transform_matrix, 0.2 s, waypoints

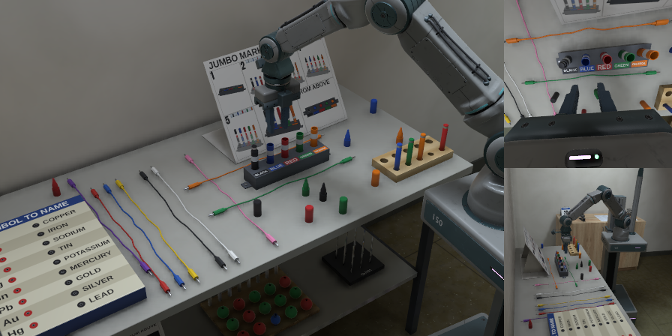R 348 -508 172, 0 1 -100, -99 -12 0, 32. Base. Camera 1008 775 1055, -34 -74 -58, -90 43 -2
matrix: 0.116 -0.993 0.000 0.348 -0.993 -0.116 0.009 -0.508 -0.009 -0.001 -1.000 0.172; gripper: 0.032
base: 0.000 0.000 0.000

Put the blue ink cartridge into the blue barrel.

matrix: 0.120 -0.993 -0.001 0.299 -0.993 -0.120 0.010 -0.486 -0.010 0.000 -1.000 0.166
